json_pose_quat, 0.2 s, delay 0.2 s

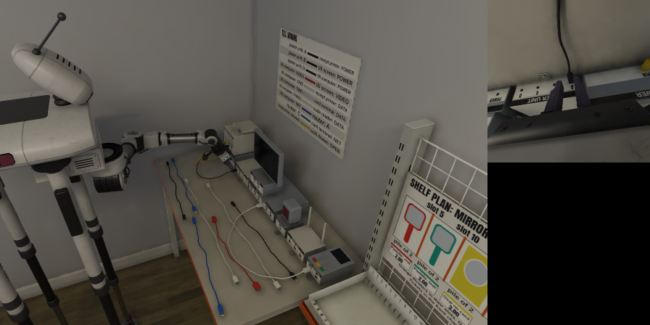R 819 290 863, 44 3 -90, -6 100 0, 22. Base. Camera 290 -1094 1850, 34 77 -55, 92 -40 0
{"arm": {"position": [0.819, 0.290, 0.863], "rotation": [0.227, -0.029, 0.973, 0.009], "gripper": 0.022}, "base": [0.000, 0.000, 0.000]}

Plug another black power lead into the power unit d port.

{"arm": {"position": [0.784, 0.255, 0.883], "rotation": [0.220, -0.184, 0.957, 0.043]}}
